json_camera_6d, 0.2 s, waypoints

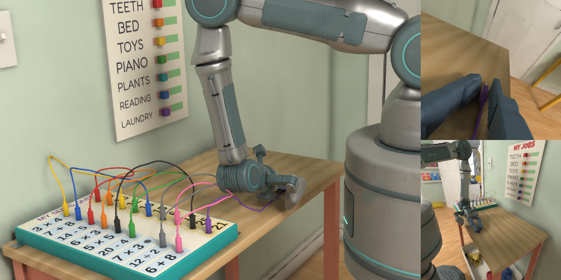R 199 110 1395, 56 13 82, 83 2 -56, 18. Base. Camera 535, -5 -96 -29
{"arm": {"position": [0.199, 0.110, 1.395], "rotation": [0.091, -0.992, 0.091, 0.826, 0.024, -0.563], "gripper": 0.018}, "base": [0.000, 0.000, 0.000]}

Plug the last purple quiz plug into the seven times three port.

{"arm": {"position": [0.199, 0.112, 1.396], "rotation": [0.092, -0.992, 0.092, 0.826, 0.024, -0.563], "gripper": 0.018}, "base": [0.000, 0.000, 0.000]}
